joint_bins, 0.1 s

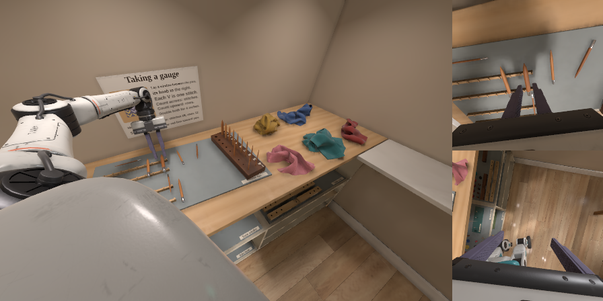R joints 6 114 34 134 -50 91 -109, 274 -280 331, 15 4 -99, -29 -95 -8, 128. L joints 47 86 -58 59 -75 95 38, 303 624 73, -14 -31 -94, 92 -40 0, 27. Torso joints 388. Base. Head 42 41. Camera 132 57 545, 56 51 -66, 67 -74 0

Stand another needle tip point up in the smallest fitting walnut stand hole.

128 128 128 128 128 128 128 255 127 128 128 129 129 127 128 54 128 128 128 128 128 128
